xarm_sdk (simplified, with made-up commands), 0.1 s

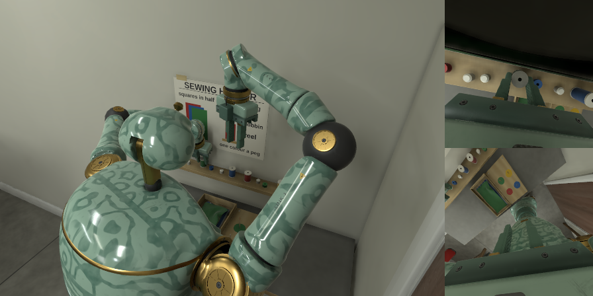R 315 -18 1354, 0 0 -100, -13 -99 0, 30. L 528 351 1003, 32 11 -94, 31 -95 -1, 30. Base. Camera -196 -446 1749, 62 58 -53, 68 -73 1
right.set_servo_cartesian([315.4, -18.3, 1353.7, 180.0, -0.1, -7.6])
right.set_gripper_position(233)
left.set_servo_cartesian([527.7, 351.0, 1003.5, -179.3, -19.8, 17.7])
left.set_gripper_position(233)
base.move(0.0, 0.0, 0.0)

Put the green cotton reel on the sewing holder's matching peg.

right.set_servo_cartesian([315.5, -18.2, 1353.7, 180.0, -0.1, -7.6])
left.set_servo_cartesian([526.2, 350.2, 1011.9, -179.3, -19.7, 17.7])
left.set_gripper_position(204)
